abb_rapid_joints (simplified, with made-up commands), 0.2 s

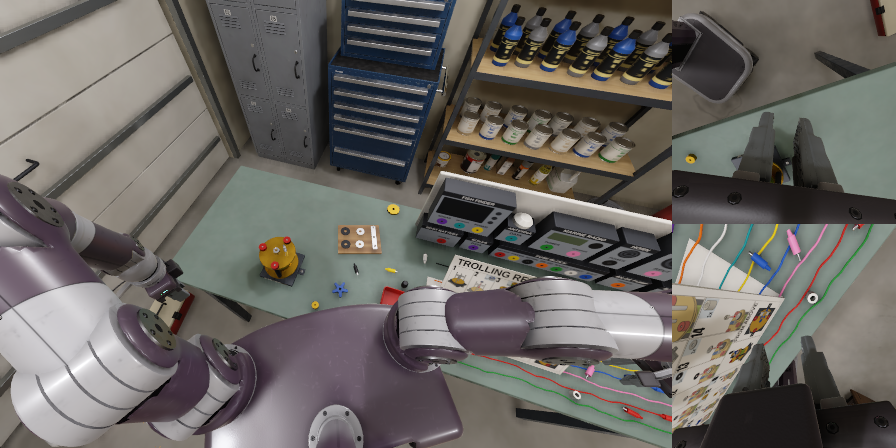R joints 108 55 13 63 0 49 -31, -102 -677 206, 0 -1 -100, -98 -21 0, 34. L joints 32 6 39 113 0 22 -91, 305 343 240, 0 0 -100, 87 50 0, 22. Torso joints 893. Base. Camera 10 -9 896, 53 -12 -84, -22 -98 0
T_ROB_R: MoveAbsJ [108.4,54.6,12.8,63.4,0.1,48.8,-30.6], v10, fine, tool0;
T_ROB_R: g_MoveTo 33.6;
T_ROB_L: MoveAbsJ [31.6,5.7,39.0,113.4,-0.4,21.5,-91.3], v10, fine, tool0;
T_ROB_L: g_MoveTo 21.7;
Set_torso [893.2];
Set_base [0.0,0.0,0.0];

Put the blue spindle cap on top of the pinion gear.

T_ROB_R: MoveAbsJ [108.5,54.3,12.9,63.8,0.2,48.7,-30.7], v300, fine, tool0;
T_ROB_L: MoveAbsJ [31.8,5.8,39.1,113.3,-0.4,21.5,-91.6], v300, fine, tool0;
Set_base [-13.5,-49.1,0.0];
